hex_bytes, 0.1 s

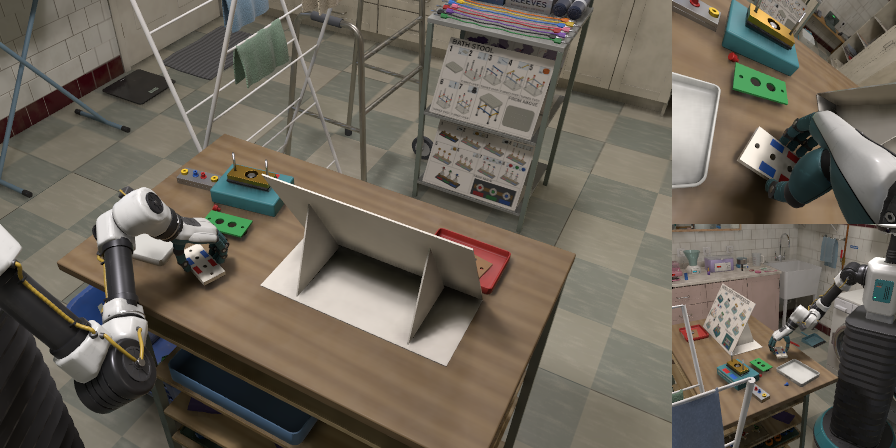R -293 957 1003, 0 100 -2, 76 1 66, 47, tips 15 16 124, 21 78 125, 4 78 125, -12 77 122, -27 74 109. Base. Camera 993, 0 65 76, 100 1 0

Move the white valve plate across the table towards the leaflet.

80880084A8037EC808A8C7FC7EB7FF80180E800800800800800800800800800800800800800
